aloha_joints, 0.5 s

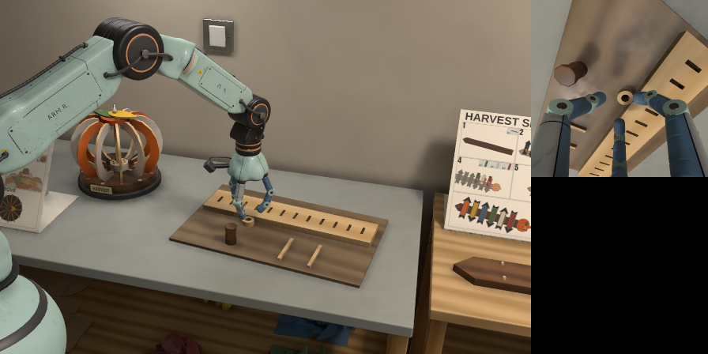R joints 32 54 70 3 51 -28, 524 -335 60, 0 0 -100, 99 -11 0, 45, tips 0 -30 146, 26 15 147, -26 15 147. Torso joints 307. Base. Camera -774 -700 831, 86 22 -45, 26 -97 3
[0.556, 0.942, 1.224, 0.061, 0.891, -0.484, 0.32, 0.000, -0.030, 0.146, 0.026, 0.015, 0.147, -0.026, 0.015, 0.147, 0.307, 0.000, 0.000, 0.000]

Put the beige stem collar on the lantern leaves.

[0.554, 0.997, 1.231, 0.071, 0.823, -0.484, 0.32, 0.000, -0.031, 0.146, 0.026, 0.015, 0.146, -0.027, 0.015, 0.146, 0.307, 0.000, 0.000, 0.000]
